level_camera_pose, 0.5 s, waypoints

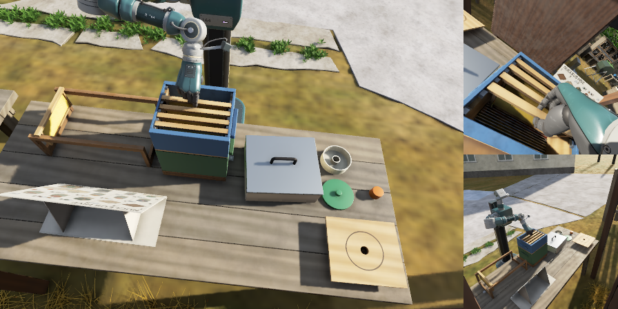R -83 745 630, 0 100 0, -13 0 -99, 6, tips 14 32 124, 16 60 125, 7 45 63, -10 43 56, -22 41 51. Base. Camera 1052, 4 87 49, 100 -5 0
R479686408500600500487500401006t500500500i500500500m500500500r500500500l500500500 B500500500

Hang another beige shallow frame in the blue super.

R479686408500600500487500401011t500496500i500503500l501499501
